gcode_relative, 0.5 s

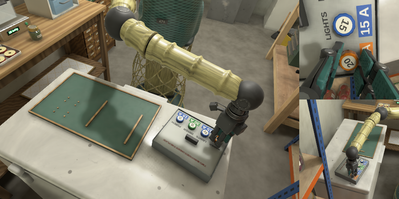R 753 352 78, -1 0 -100, -71 70 0, 30. Base. Camera 1206 153 694, -67 -12 -73, -24 97 7

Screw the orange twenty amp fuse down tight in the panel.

G91 G1 X0.6 Y0.9 Z-0.4 A-0.1 B0.1 C-51.1 S12.1
